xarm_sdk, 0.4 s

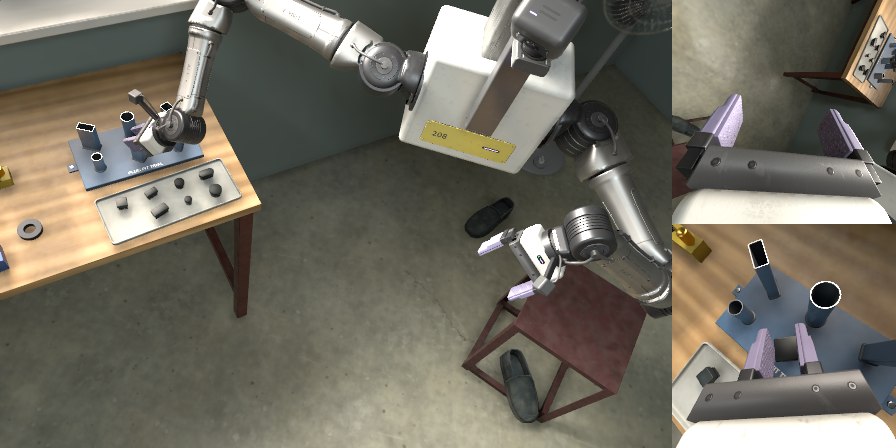R 203 -766 81, -5 -78 -63, -100 6 0, 28. L 426 83 318, 17 -54 -83, -51 -77 39, 94. Camera 968 -264 1175, -53 2 -85, -22 96 16
right.set_servo_cartesian([202.5, -765.7, 81.5, 179.7, -51.2, -93.1])
right.set_gripper_position(257)
left.set_servo_cartesian([426.3, 83.3, 318.4, 154.5, -23.7, -22.6])
left.set_gripper_position(850)

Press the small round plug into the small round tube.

right.set_servo_cartesian([202.9, -764.5, 86.5, 179.9, -51.6, -93.7])
right.set_gripper_position(365)
left.set_servo_cartesian([426.7, 83.0, 318.2, 154.5, -23.7, -22.6])
